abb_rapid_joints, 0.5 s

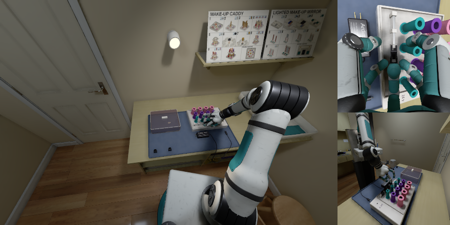R joints 16 38 106 45 40 -18, 611 -36 118, 21 41 -89, 83 -55 -6, 44, tips 0 -49 147, 47 -15 147, 12 16 147, 12 -17 99, -19 -6 147. Torso joints 745. Base. Camera 20 198 868, 64 10 -76, 16 -99 0
MoveAbsJ [15.7,38.1,106.1,45.5,39.7,-17.9], vmax, fine, tool0;
g_MoveTo 44.0;
Set_thumb [0.0,-49.2,146.7];
Set_index [46.8,-15.4,146.5];
Set_middle [11.7,16.5,146.9];
Set_ring [12.3,-16.5,99.3];
Set_little [-19.0,-6.1,146.5];
Set_torso [745.4];
Set_base [0.0,0.0,0.0];

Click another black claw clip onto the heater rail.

MoveAbsJ [15.0,39.9,105.5,46.9,38.4,-19.0], vmax, fine, tool0;
g_MoveTo 43.5;
Set_thumb [0.0,-49.0,146.6];
Set_index [46.9,-15.4,146.4];
Set_middle [11.5,16.3,146.6];
Set_ring [12.4,-16.6,99.0];
Set_little [-19.2,-6.5,147.2];
